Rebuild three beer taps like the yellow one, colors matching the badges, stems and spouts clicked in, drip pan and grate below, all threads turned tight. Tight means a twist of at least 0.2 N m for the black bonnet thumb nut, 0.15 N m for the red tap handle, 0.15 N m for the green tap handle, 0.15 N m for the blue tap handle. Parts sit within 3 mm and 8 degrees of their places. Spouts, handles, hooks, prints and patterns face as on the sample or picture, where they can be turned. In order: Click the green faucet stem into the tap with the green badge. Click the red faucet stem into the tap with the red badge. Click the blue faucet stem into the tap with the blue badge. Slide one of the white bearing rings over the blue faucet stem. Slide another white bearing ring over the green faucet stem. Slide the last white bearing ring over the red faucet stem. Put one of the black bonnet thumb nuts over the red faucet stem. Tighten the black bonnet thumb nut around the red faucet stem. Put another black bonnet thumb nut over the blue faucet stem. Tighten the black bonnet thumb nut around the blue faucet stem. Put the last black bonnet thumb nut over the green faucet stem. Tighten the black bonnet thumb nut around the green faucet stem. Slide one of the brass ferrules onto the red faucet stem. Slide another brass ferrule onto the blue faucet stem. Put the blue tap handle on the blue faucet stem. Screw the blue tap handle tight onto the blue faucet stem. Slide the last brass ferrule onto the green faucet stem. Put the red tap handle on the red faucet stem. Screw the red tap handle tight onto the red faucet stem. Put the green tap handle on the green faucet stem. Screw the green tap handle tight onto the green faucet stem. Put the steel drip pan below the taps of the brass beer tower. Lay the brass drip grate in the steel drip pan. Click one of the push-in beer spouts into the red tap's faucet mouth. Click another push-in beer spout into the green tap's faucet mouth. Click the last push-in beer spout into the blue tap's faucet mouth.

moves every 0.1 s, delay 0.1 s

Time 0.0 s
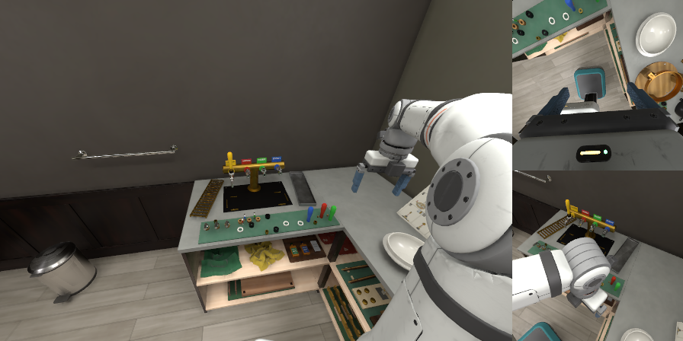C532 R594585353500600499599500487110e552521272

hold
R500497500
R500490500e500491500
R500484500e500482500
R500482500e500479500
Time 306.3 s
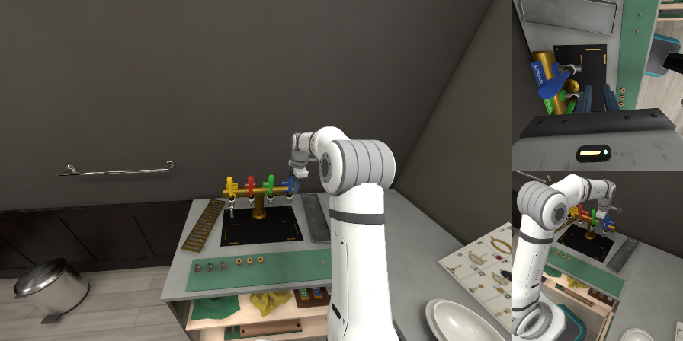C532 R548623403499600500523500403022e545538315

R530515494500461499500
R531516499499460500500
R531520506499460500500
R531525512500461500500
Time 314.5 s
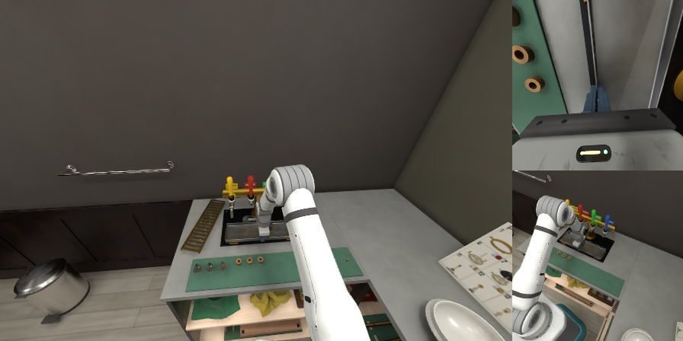C532 R511698393499600500491500600002e524565339

R502489500
R501488500
hold
R500502500
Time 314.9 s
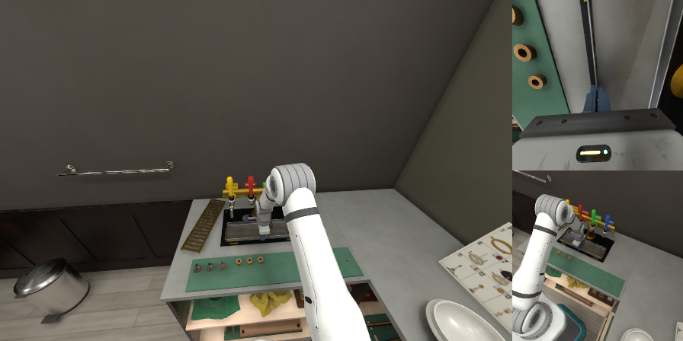C532 R512695393500600500491500600002e524563337

R500507500
R500507500
R500505500
R500504500
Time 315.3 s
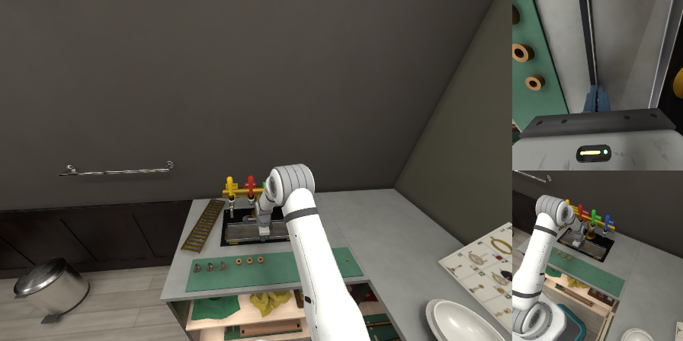C532 R512697393502600500491500600002e523565338

R499503500
hold
hold
R499495500
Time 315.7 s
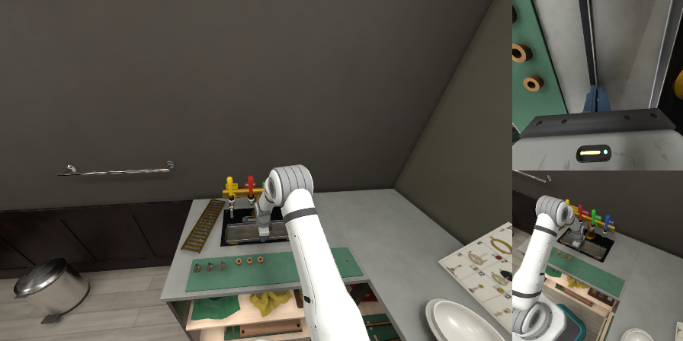C532 R512698393502600500491500600002e523566338

R498488499
R499487499
R500493499
R500502501
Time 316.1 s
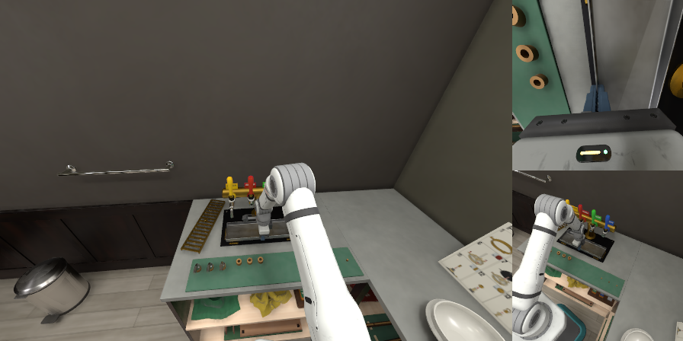C532 R511695393500600500491500600002e524563337

R500507501
R500507500
R500506500
R500504500
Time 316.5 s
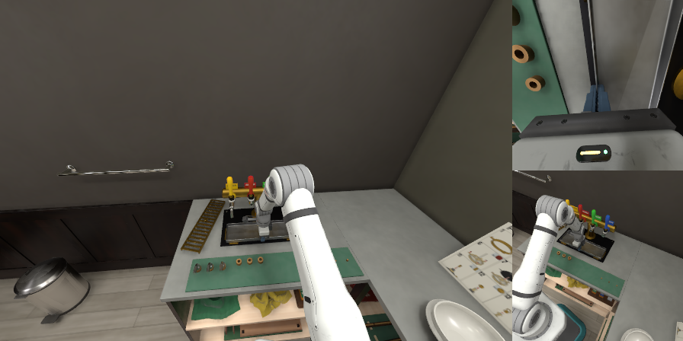C532 R511698393502600500491500600002e523565338

R499503500
hold
hold
R499495499
R498489499
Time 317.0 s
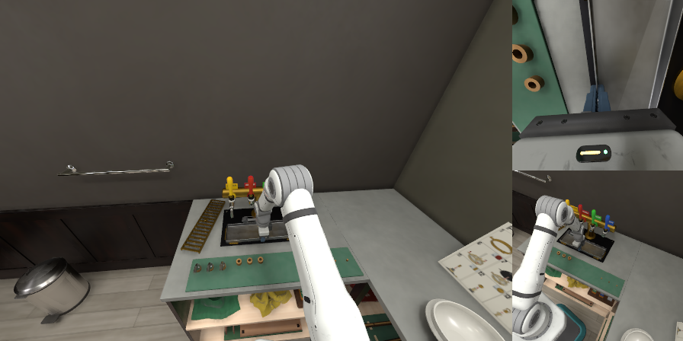C532 R511698393502600500491500600002e523565338

R499488500
R500494500
R500502500
R500507500
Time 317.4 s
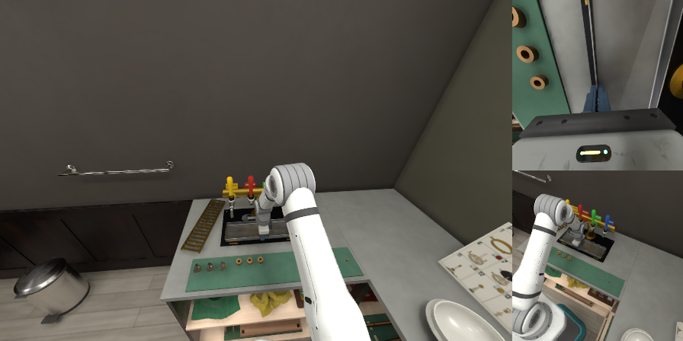C532 R511695393500600500491500600002e524563337

R500507500
R500505500
R499504500
R499503500
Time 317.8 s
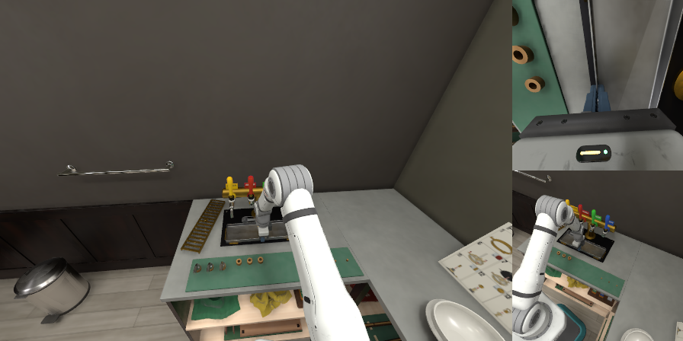C532 R511698393502600500491500600002e523565338

hold
hold
R499495500
R498489500
R499488500
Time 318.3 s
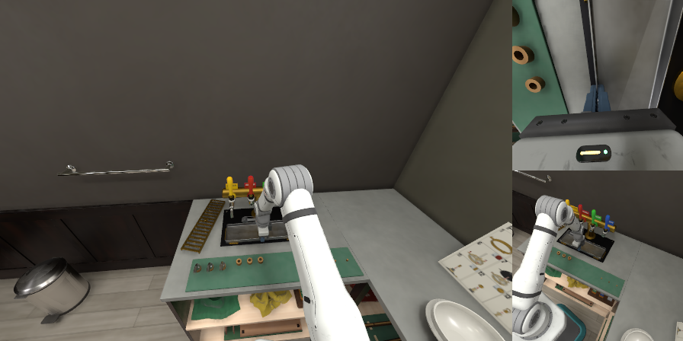C532 R511697393501600500491500600002e523565338

R500494499
R500502500
R500507500
R500507500
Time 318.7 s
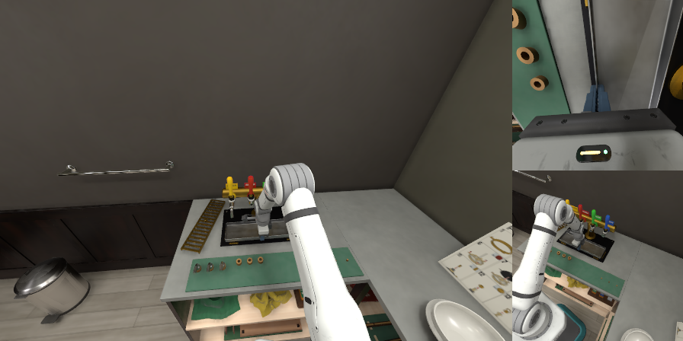C532 R510695393500600500491500600002e523564337

R500506500
R501505500
R501506500
hold
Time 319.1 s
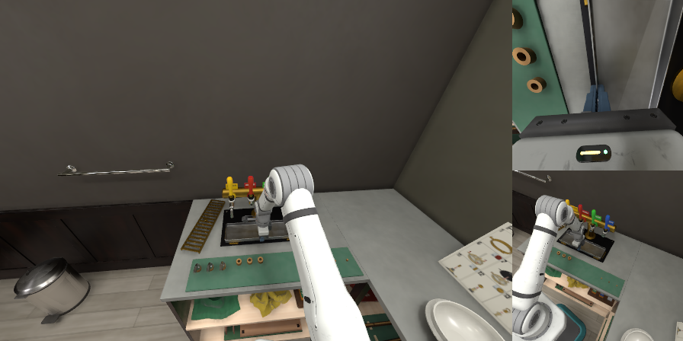C532 R510697393499600500491500600002e523565338

hold
R501501500
R501496500
R502495501
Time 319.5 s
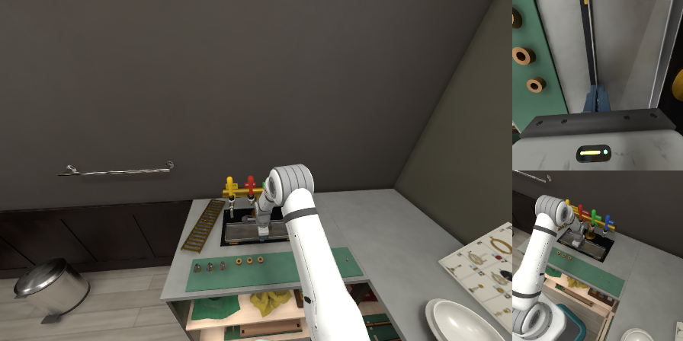C532 R511697393500600500491500600002e524565337

R502496502
R501499502
R501502501
R501504500
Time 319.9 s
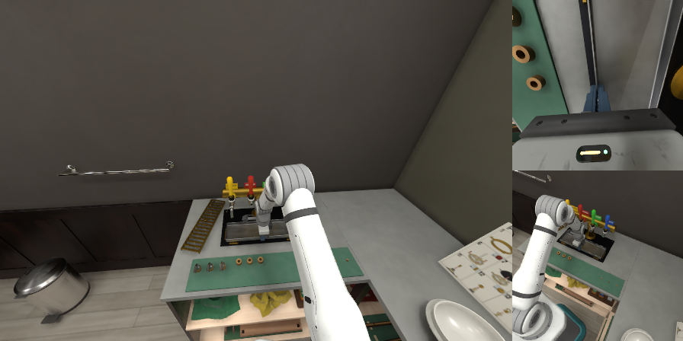C532 R511696393500600500491500600002e524565338

R500504499
R500503500
R500501500
hold
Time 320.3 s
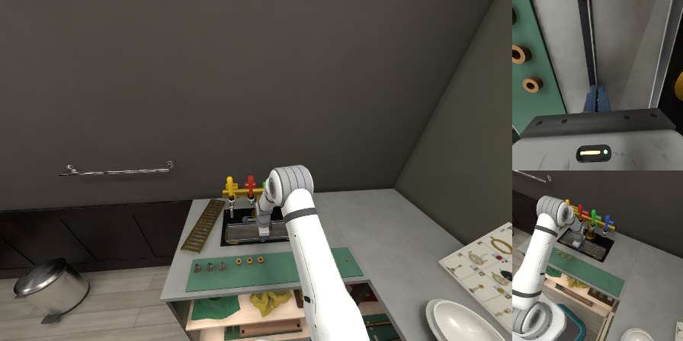C532 R511698393500600500491500600002e524566338

hold
R500500500500500499511
hold
hold
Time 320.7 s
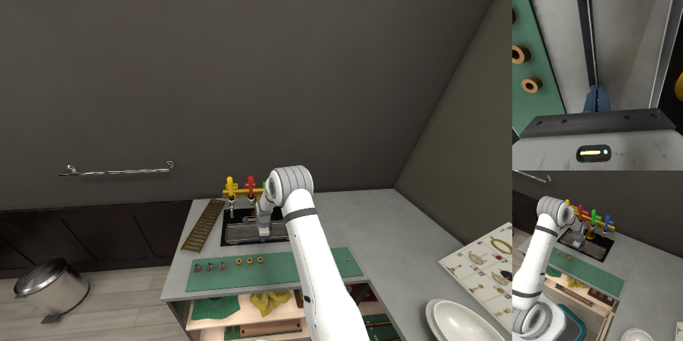C532 R511699394500600499491501600006e524566339

hold
hold
hold
R500492500
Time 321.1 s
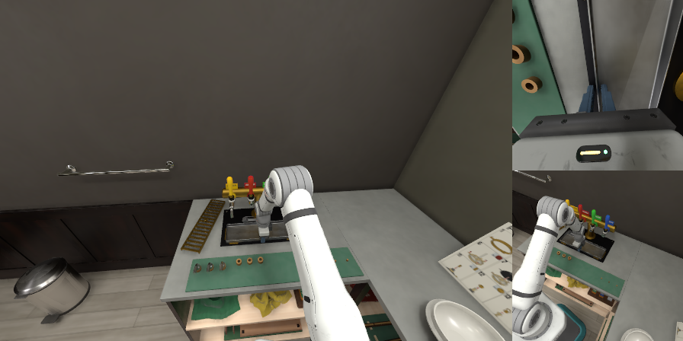C532 R511699394501600500491500600013e524566339

R498483498
R490473492500502501500
R478467484500504503523
R464470475500506504500
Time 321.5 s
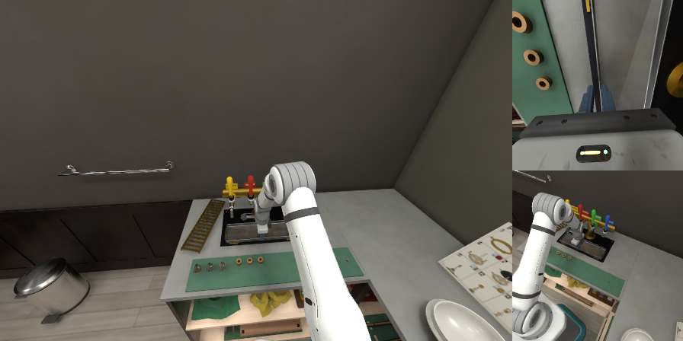C532 R507689390499600500494500600013e522559333

R454476469499508505500
R446479473499509506500
R442479481500510507500
R440479493500511508500
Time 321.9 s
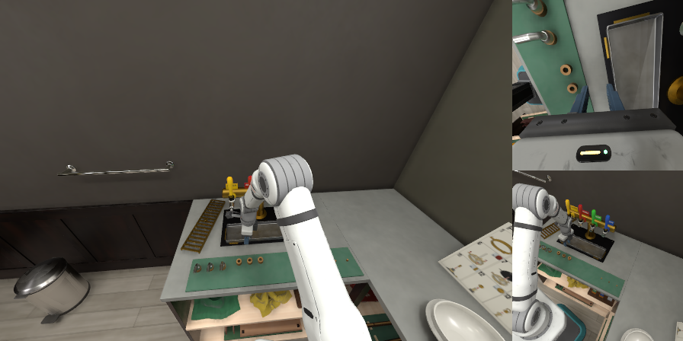C532 R488680380492600500505500600036e517552325

R440478505501512508500
R443480520501511507500
R446482531501510507500
R451484541501510507500
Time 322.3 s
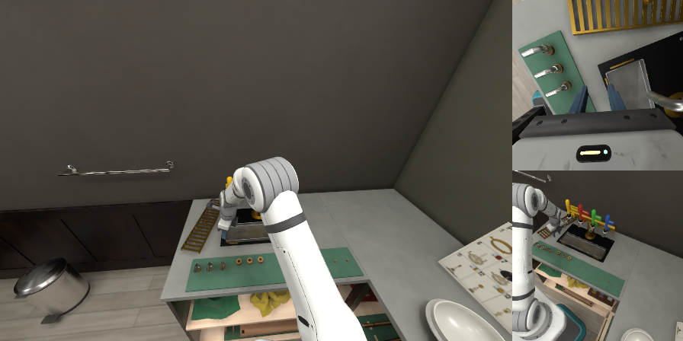C532 R460670387481598504523500597036e506553322

R457485547501510506500
R460487550502509506500
R461490551503508506500
R462500551503508506500
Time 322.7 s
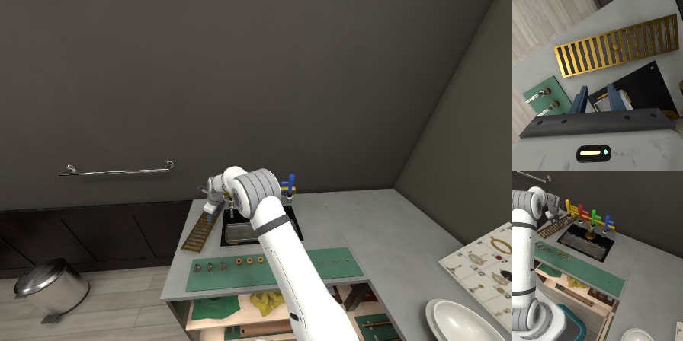C532 R445665404475596509535501594036e501563327

R465512548502508505500
R474530536502506504500
R484541523502504503500
R493536512
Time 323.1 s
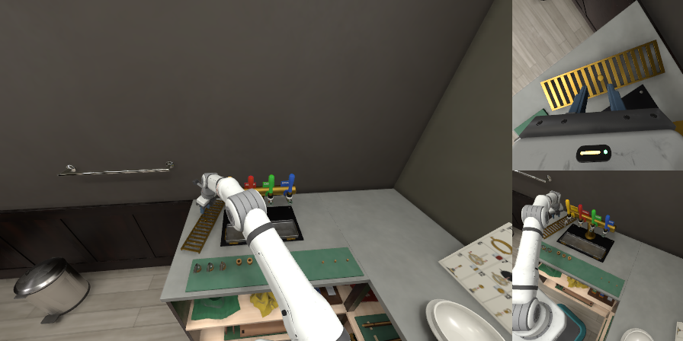C532 R431675422470594514544501590036e494591338

R498524505
R500511501
hold
hold
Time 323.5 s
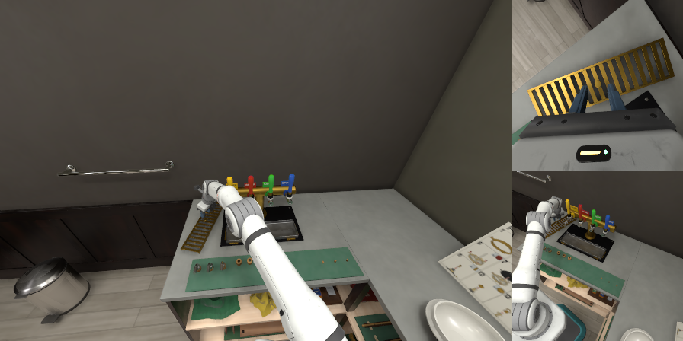C532 R430681424470594515545500590036e493596340

R500505500
R500511500
R500518500
R499523500
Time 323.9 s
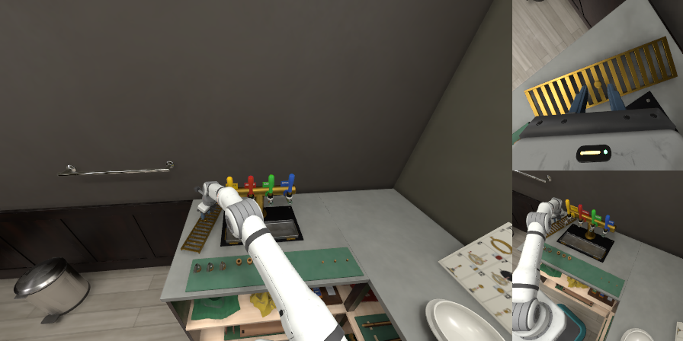C532 R430684424469594515545500590036e493597340

R497523501500501500500
R495520502
R495515503
R496511502
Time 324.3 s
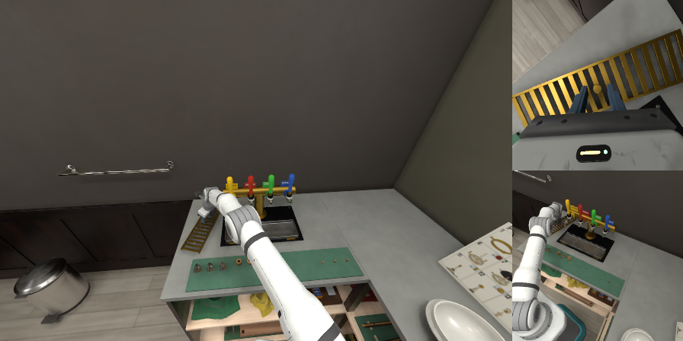C532 R429694424470594515545500589036e492605341

R498506501
hold
hold
R500499499500500500464
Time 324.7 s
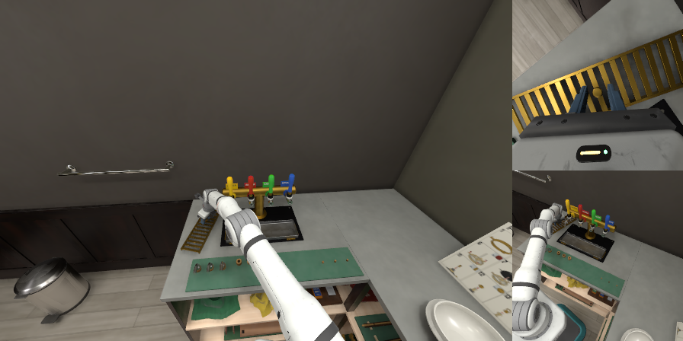C532 R428696425470594515545500589036e491609341

hold
hold
R500500500
hold
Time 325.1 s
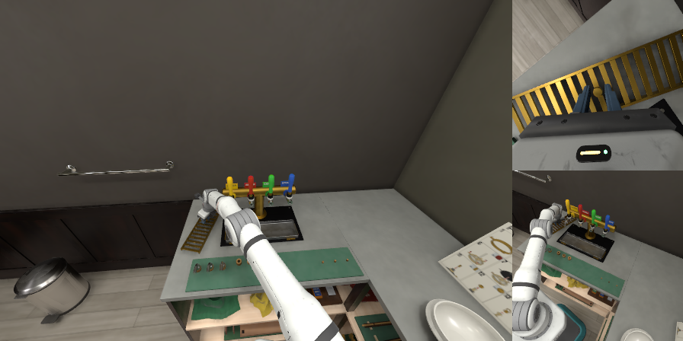C532 R428696425470594515545500589022e491609341

hold
hold
hold
R500495500
R500488500
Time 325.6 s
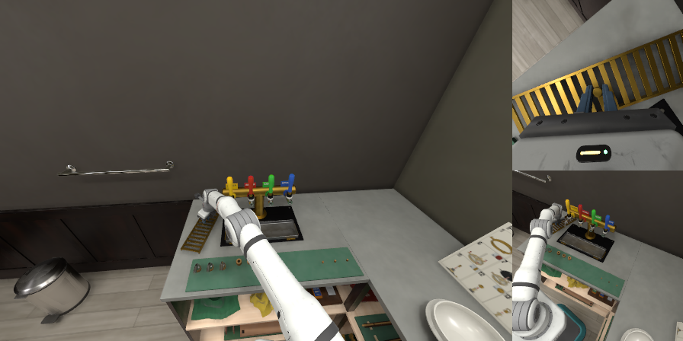C532 R428696425470594515545500589017e491609341

R501475498500501500500
R504466493501504500500
R509463482501512500500
R515469470500519500500
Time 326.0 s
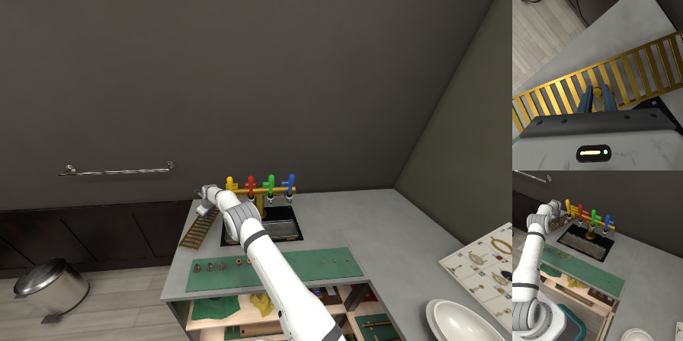C532 R430685421472594518553500585017e492593337

R521479462499524500500
R525489460499526500500
R528494462499526500500
R532495465500526500500
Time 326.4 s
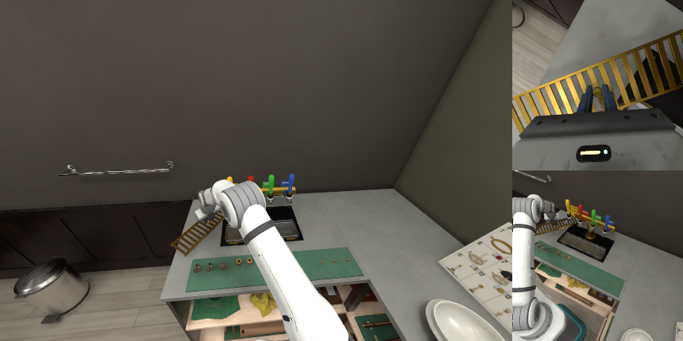C532 R438679407479594526578500563017e493574330

R538495470500526500500
R543494475499525500500
R548494483499523500500
R551495491500521500500
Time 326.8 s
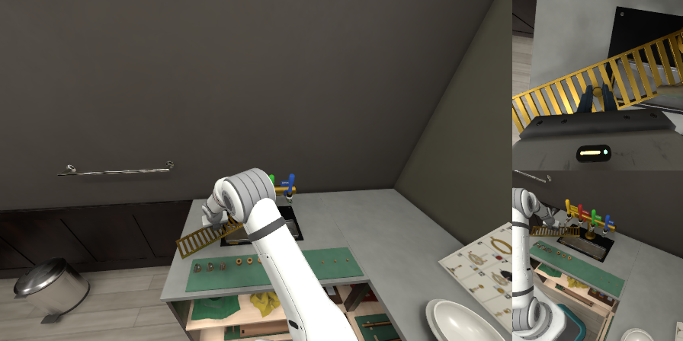C532 R455678395490594532596500529017e498559321

R551496499500519500500
R551496505500516500500
R551496510500513500500
R550495513500510500500
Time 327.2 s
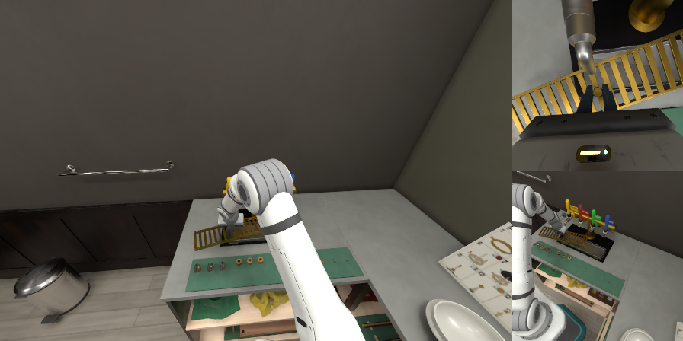C532 R477676395499594534600500503017e506553320

R549495516500509499500
R548496517500509499500
R547498517500509500500
R545501516500508500500
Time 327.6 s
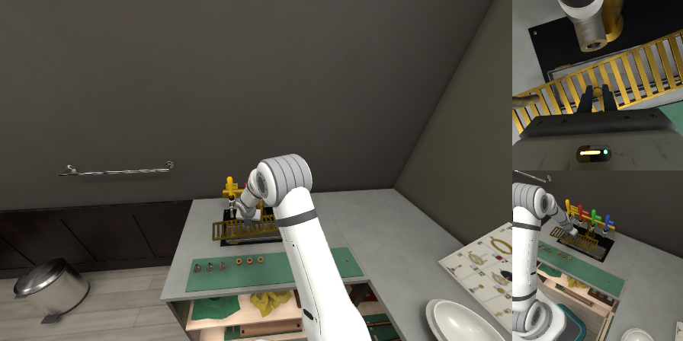C532 R500676403504594533599500487017e518551325

R536511512500506500500
R524520508501504500500
R511520504501502499500
R503513501
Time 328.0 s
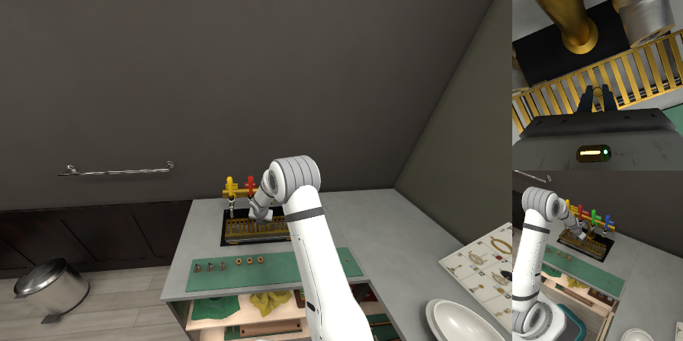C532 R511682407506594533598500481017e523554329

R500505499500500500500
hold
hold
hold
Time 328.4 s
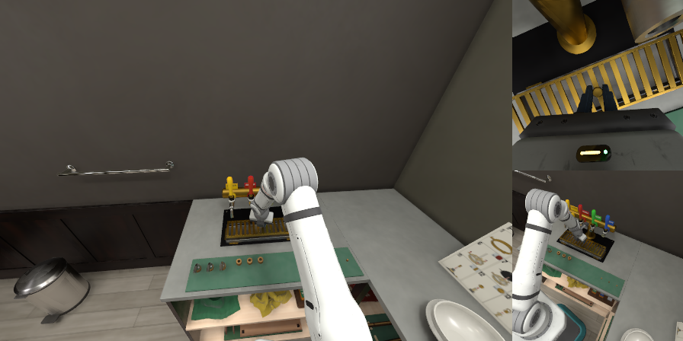C532 R511685407507594533598500481017e522557331

R500500500498500499500
R500503501496500498500
R500507501495500498500
R499508501495500499500
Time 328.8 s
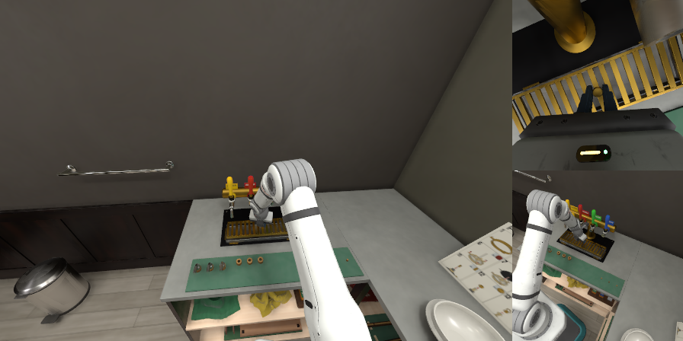C532 R511687407509596528598497481017e522559333

R499506500
R498504500499500500500
R498501500500500501500
R499501501501500501500
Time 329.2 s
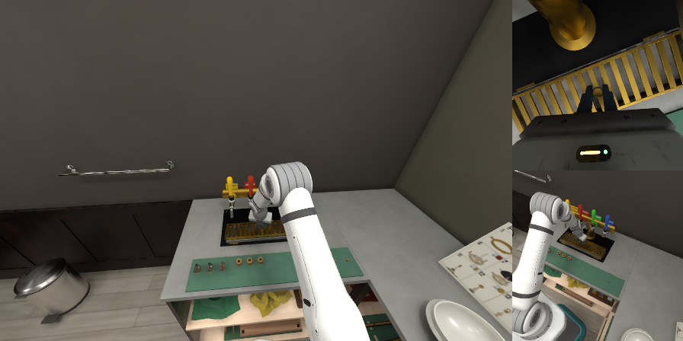C532 R510689408509596525598496481017e521562335

R502502501504500501500
R501503500507500501500
R500504498506500501500
R499506498
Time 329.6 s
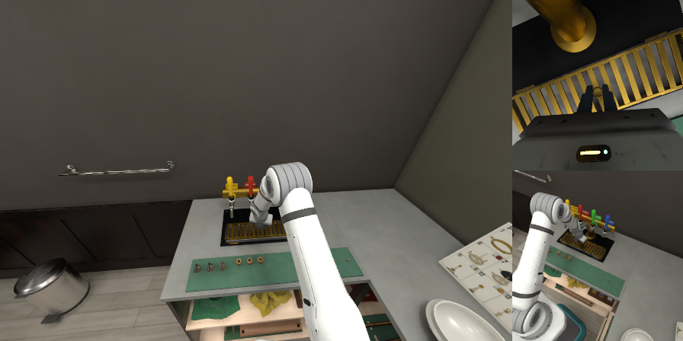C532 R511692408507594532598499480017e521562335

R499506498501500500500
R499504499
R500501499
hold
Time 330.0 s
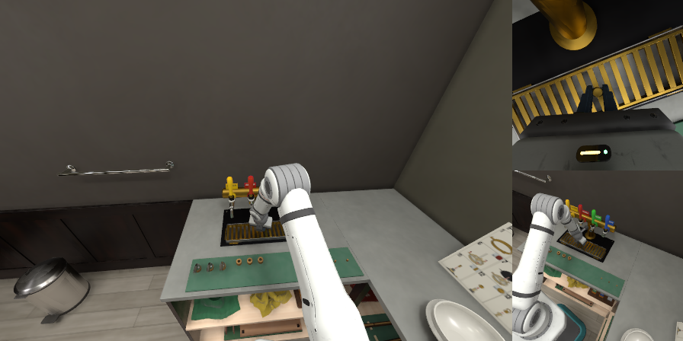C532 R510694408507594533598499480017e521563336

hold
R500498500
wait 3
R500500500500500500511
hold
hold
R500500499
